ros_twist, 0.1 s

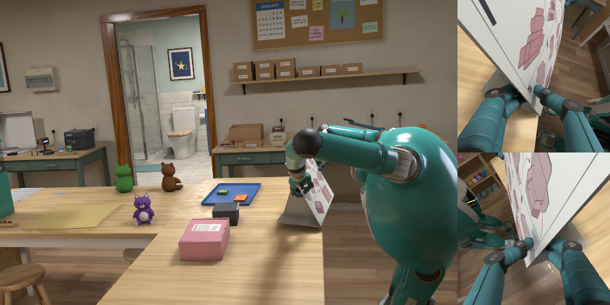R 396 -383 168, 3 72 -69, 93 -27 -23, 0, tips 0 -8 145, 12 8 146, -12 8 146. L 391 3 169, 6 -72 -69, -92 -30 24, 0, tips 0 7 145, 12 -8 146, -12 -8 146. Base. Camera 0 1740 732, 37 -91 -21, -93 -36 -8

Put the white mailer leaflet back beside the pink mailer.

right_twist: {linear: {x: 0.000, y: 0.000, z: 0.000}, angular: {x: 0.00, y: 0.00, z: 0.00}}
right_gripper: {position: 0.000}
right_thumb: {thumb_x: 0.000, thumb_y: 0.000, thumb_z: 0.000}
right_index: {index_x: 0.000, index_y: 0.000, index_z: 0.000}
right_middle: {middle_x: 0.000, middle_y: 0.000, middle_z: 0.000}
left_twist: {linear: {x: 0.000, y: 0.000, z: 0.000}, angular: {x: 0.00, y: 0.00, z: 0.00}}
left_gripper: {position: 0.000}
left_thumb: {thumb_x: 0.000, thumb_y: 0.000, thumb_z: 0.000}
left_index: {index_x: 0.000, index_y: 0.000, index_z: 0.000}
left_middle: {middle_x: 0.000, middle_y: 0.000, middle_z: 0.000}
cmd_vel: {linear: {x: -0.018, y: 0.147}, angular: {z: -0.05}}
